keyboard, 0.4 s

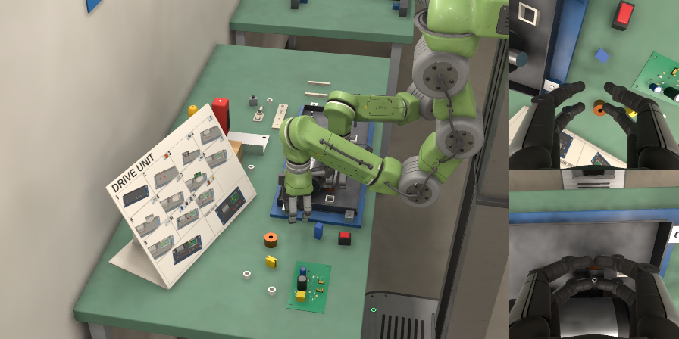R 213 1209 1511, 2 100 -1, -20 -1 -98, 1, tips 18 -9 130, 18 8 130, -18 10 130, -18 -10 131. L 88 1163 1335, -1 100 1, 15 1 -99, 27, tips 18 22 146, 18 -21 146, -18 -22 146, -18 22 146. Base. Camera 1246, -1 61 79, 100 2 0

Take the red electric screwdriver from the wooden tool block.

R> z14 thumb 0 -3 1 index 0 4 1 middle 0 4 1 ring 0 -4 0
